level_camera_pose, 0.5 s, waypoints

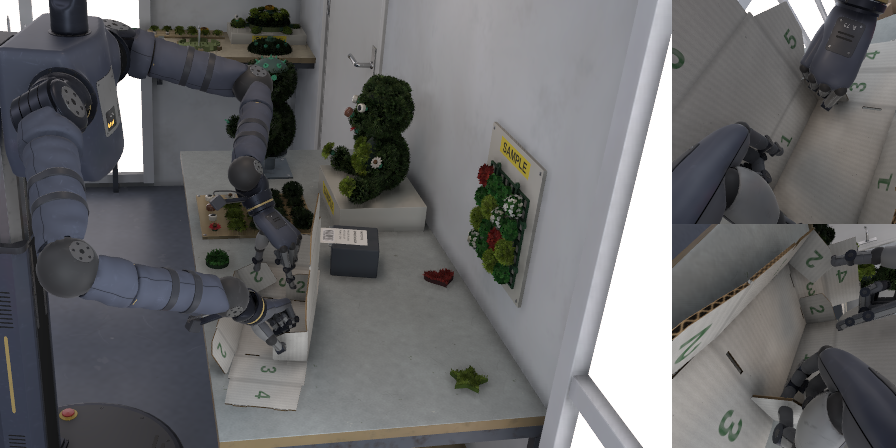R -25 1008 1453, 57 82 -5, 7 0 100, 0, tips 15 38 106, 19 52 106, 7 45 58, -10 43 56, -22 42 51. L -60 941 1622, 1 100 0, -79 1 62, 61, tips 14 6 124, 15 -95 127, 6 -44 71, -10 -41 62, -21 -40 56. Base. Camera 1038, 3 45 89, 100 -7 0
R494752613557582495507500600000t500500500i500500500m500500500r500500500l500500500 L485735655501600500421501562061t500500500i500500500m500500500r500500500l500500500 B500500500

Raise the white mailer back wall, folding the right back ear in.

R494753613556583496507500600001t506522486i504485489m500500505l500500501 L486736655500600501421500562062t500501500i500495498m500500503r500500504l500500504
